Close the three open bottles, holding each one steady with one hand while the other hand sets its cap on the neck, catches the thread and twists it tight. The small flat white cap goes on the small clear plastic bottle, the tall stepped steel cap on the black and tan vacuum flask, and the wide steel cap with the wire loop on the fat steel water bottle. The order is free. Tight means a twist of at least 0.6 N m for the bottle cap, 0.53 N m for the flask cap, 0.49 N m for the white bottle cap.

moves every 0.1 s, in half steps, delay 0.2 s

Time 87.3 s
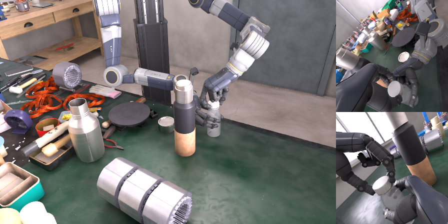C533 R540644454582533454453494412029t517525624i524566624m505570624r490544555l478542550e438629529 L536627456500600500600500510030t521475624i524428626m505432625r490457556l478458551e586587526

L498498502500514500500
Rt495528490i499493498 L498498502500512500500t489472489m501511496
Lt504479494i497522493m500510497
Lt516486497i497518495m500508498
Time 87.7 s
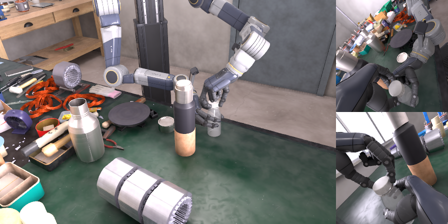C533 R540644455583533455454494411029t515524624i524565624m505570624r490544555l478542550e438629529 L536627455500600500600500502011t501462618i525432625m506439622r490457556l478458551e585586524

Lt515492499i497517495m499507498
Lt514493499i497516496m499507498
R490502496t499531490i499496499m500487495 L504500504500500498500t512495500i497513497m499504499r499500501
L504500504500502498500t509510505i499500500m501491502r500501502l501502502
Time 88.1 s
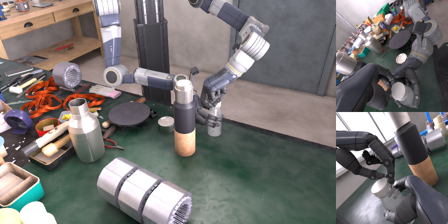C533 R541644455583533455455493411029t514522624i524564624m505569624r490544555l478542550e438629529 L535627455499600500600501500000t504453617i525437625m506444622r490457556l478458551e585586524

L506502506t506529507i499481501m501478504r500502506l501502506
L508502508t508540507i500477500m501466502r500502509
L510504512t507545505i499476500l500501504
L506502512t511538499i499485499m500484499
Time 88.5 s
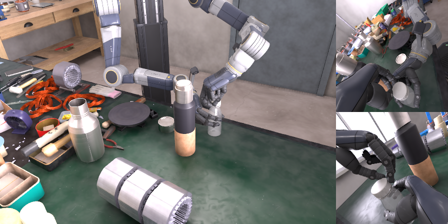C533 R541644455583533456455493411029t513522624i524564624m506569624r490544555l478542550e438629530 L536627456500600499600500499018t506462621i524428627m506430626r490459560l479460554e585586524

Rt498529490i499493498 L504498510500486500500t505514499r500500502l500500502
L502498506500454500500t502501500i500497499e527514536
L500498504500428500500t499494501
L500496504500418500500l500500501
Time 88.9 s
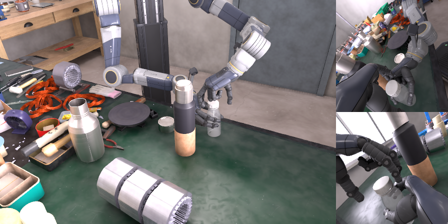C533 R540644454583533455454494411028t516524624i524565624m506570625r490544556l478542550e438629530 L537627458500600500600500508082t516505624i523408626m507408625r490460566l478460558e589588529

L498496504500416500500
L498496504500414500500t500499500
L498496504498414500500
L498496504498416500500l501501501e502508514
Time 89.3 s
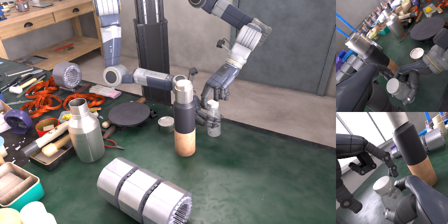C533 R540644454583533455455494411028t516525624i524565624m506570625r490544556l478542550e438629530 L538627458501600500577499564077t515500625i524408625m507408625r490460566l478460559e594593540

L500496502500432500500
L500498500500464500500
Rt496528490 L498500500500488500500
hold
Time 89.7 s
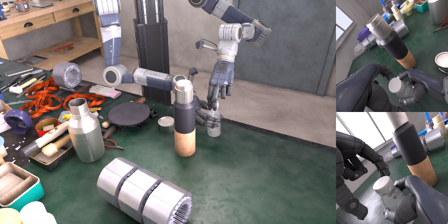C533 R540644454583533455455494411028t516525624i524565624m506570625r490544556l478542550e438629530 L538626459501600500532500595076t515499625i524408625m507408625r490460566l479461560e594595542

hold
hold
L492500500498500496500t500499500i500503500m500503500
L486500496494500492500t500492500i500506500m500509500
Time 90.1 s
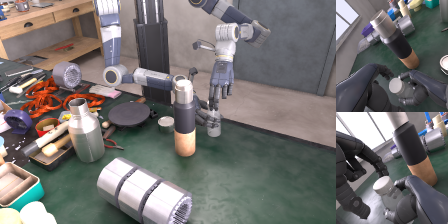C533 R540644454583533455455494411028t516525624i524565624m506570625r490544556l478542550e438629530 L538626458501600500530500595076t515499625i524408625m507408625r490460566l479461560e594595542

L482500496492502490500t500490500m500505500
L484500496492500492500t500489500i500509500m500507500
L490500498496500494500t500491500i500506500m500505500
Li500509500m500509500
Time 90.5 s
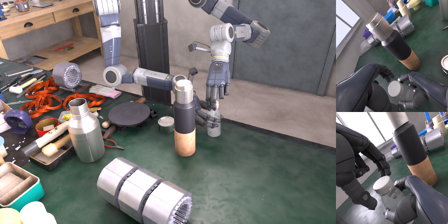C533 R540644454583533455455494411028t516525623i524565624m506570625r490544556l478542550e438629530 L535627457506600496530502595063t515491625i524413625m507414625r490460566l479461560e593595540

Lt500501500i500501500m500501500
Lt500494499i500505500m500504499r500500499l500500499
Lt500499500m500504500r500499500l500499500
Lt500490500i500511500m500511500r500499500
